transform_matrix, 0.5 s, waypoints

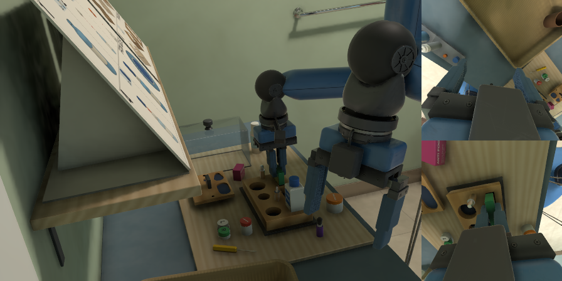R 385 -341 873, -1 1 -100, -94 35 1, 14. L 612 85 1054, 20 -5 -98, 20 -98 9, 94. Base. Camera 990 422 1412, -44 -80 -41, -84 53 -12
right matrix: -0.346 -0.938 -0.008 0.385 -0.938 0.346 0.005 -0.341 -0.002 0.009 -1.000 0.873; gripper: 0.014
left matrix: 0.959 0.200 0.199 0.612 0.214 -0.976 -0.050 0.085 0.185 0.091 -0.979 1.054; gripper: 0.094
base: 0.000 0.000 0.000

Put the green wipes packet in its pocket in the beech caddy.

right matrix: -0.346 -0.938 -0.007 0.384 -0.938 0.346 0.005 -0.341 -0.002 0.008 -1.000 0.861; gripper: 0.000
left matrix: 0.959 0.200 0.200 0.612 0.214 -0.976 -0.050 0.085 0.185 0.091 -0.979 1.054
